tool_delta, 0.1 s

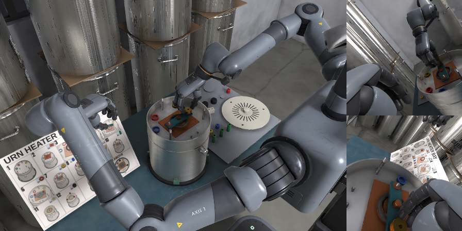R 55 724 770, 2 100 1, -95 2 -31, 18, tips 15 29 123, 25 64 124, 6 62 123, -13 42 58. L -195 618 600, 18 94 29, -49 34 -80, 20, tips 17 -29 123, 25 -65 125, 6 -65 124, -14 -66 121. Base. Camera 991, 0 70 71, 100 0 0

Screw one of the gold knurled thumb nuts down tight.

R504502500499500541485t504509498i500498500m500500500r500501499 L500502500500500500501t500501500i500500500m500500500r500500500 B500500500
